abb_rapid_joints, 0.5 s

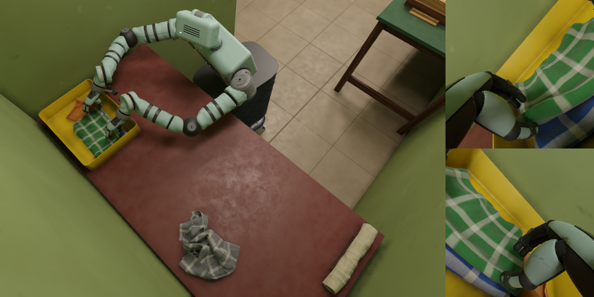R joints 93 54 -53 82 70 -75 66, 761 -172 59, 21 2 -98, 97 11 21, 35, tips 13 16 104, 18 63 105, 3 63 105. L joints 97 23 -46 71 55 -103 92, 743 4 59, 21 2 -98, -97 -10 -21, 34, tips 13 -16 105, 18 -63 106, 3 -63 105. Torso joints 75. Base. Camera 697 757 1178, -26 -31 -91, -79 61 1
T_ROB_R: MoveAbsJ [92.6,54.3,-52.8,82.4,70.2,-75.0,65.6], vmax, fine, tool0;
T_ROB_R: g_MoveTo 34.5;
T_ROB_R: Set_thumb [12.8,15.7,104.4];
T_ROB_R: Set_index [17.8,62.7,105.1];
T_ROB_R: Set_middle [3.3,63.0,105.2];
T_ROB_L: MoveAbsJ [96.9,23.2,-45.7,71.0,55.1,-103.0,92.4], vmax, fine, tool0;
T_ROB_L: g_MoveTo 34.3;
T_ROB_L: Set_thumb [13.0,-16.0,104.5];
T_ROB_L: Set_index [17.9,-62.9,105.6];
T_ROB_L: Set_middle [3.4,-62.8,105.4];
Set_torso [74.6];
Set_base [0.0,0.0,0.0];

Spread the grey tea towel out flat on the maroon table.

T_ROB_R: MoveAbsJ [98.7,55.3,-55.3,79.7,88.5,-87.8,65.4], vmax, fine, tool0;
T_ROB_R: Set_thumb [12.7,15.9,104.4];
T_ROB_R: Set_index [17.9,62.7,105.1];
T_ROB_R: Set_middle [3.4,62.7,104.7];
T_ROB_L: MoveAbsJ [100.0,20.8,-39.9,67.2,70.1,-116.5,93.7], vmax, fine, tool0;
T_ROB_L: g_MoveTo 35.0;
T_ROB_L: Set_thumb [12.3,-15.4,105.2];
T_ROB_L: Set_index [17.9,-62.8,105.6];
T_ROB_L: Set_middle [3.4,-63.0,105.4];
Set_base [0.1,-0.2,0.0];
